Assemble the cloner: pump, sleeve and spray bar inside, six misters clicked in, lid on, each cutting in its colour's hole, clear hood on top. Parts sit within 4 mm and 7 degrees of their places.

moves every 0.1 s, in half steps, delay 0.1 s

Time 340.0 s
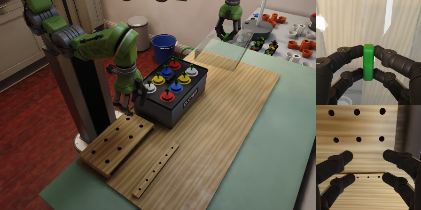C545 R470648393500600500558500581040t518472647i518528646m482528646r482472646e415611441 L571642495501600500586499450008t519512645i518488645m482488645r482512645e499595523

Re503502497 L414466439500504500500e448482480
L411478436
L410490437501504501500
L411498439
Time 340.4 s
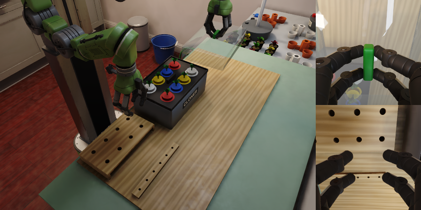C545 R470648393500600500558500581040t518472647i518528646m482528646r482472646e415612441 L554632483501600499585499447008t519512645i518488645m482488645r482512645e488592520

L410500437500504503500
L411498436
L410498437499504501500
L411498439500504500500
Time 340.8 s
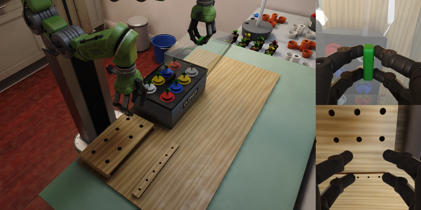C545 R470648393500600500558500581040t518472647i518528646m482528646r482472646e415612441 L535632469500600500584500445008t519512645i518488645m482488645r482512645e478593516

L411498439500504500500
L411500439500504503500
L416510441500504503500
L425524447
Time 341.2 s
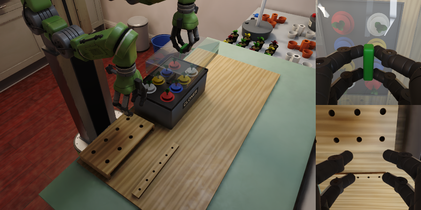C545 R470648393500600500558500581040t518472647i518528646m482528646r482472646e415612441 L517632456500600500582500443008t519512645i518488645m482488645r482512645e470595513

L450546468499502501500e483534488
L476558487e489532503
L494544500
L500520503
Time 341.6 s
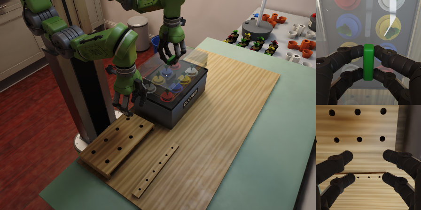C545 R470649393500600500558500581040t518472647i518528646m482528646r482472646e415612441 L506641448500600500581500442008t519512645i518488645m482488645r482512645e466601510

hold
hold
hold
L497498503
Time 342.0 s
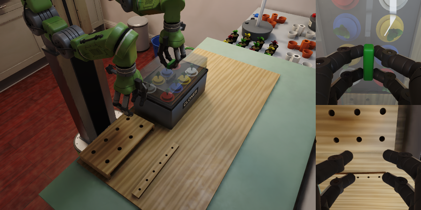C545 R470648393500600500558500581040t518472647i518528646m482528646r482472646e415612441 L506643448500600500581500442008t519512645i518488645m482488645r482512645e466602511

hold
hold
L498500504500500497500
L497504503
